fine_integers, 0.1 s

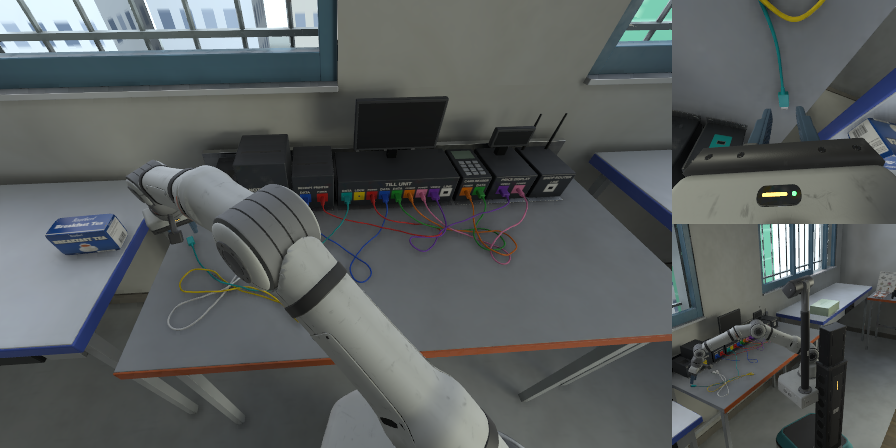R 370 705 49, 22 26 -94, -76 65 0, 34. Base. Head 17 46. Camera 1 174 603, 66 21 -72, 30 -95 0
36992,70479,4898,-11705,25613,2091,3370,0,0,0,3040,7998

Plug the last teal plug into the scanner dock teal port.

36769,70371,2568,-11709,25607,2092,3370,11,1,2,3037,7998
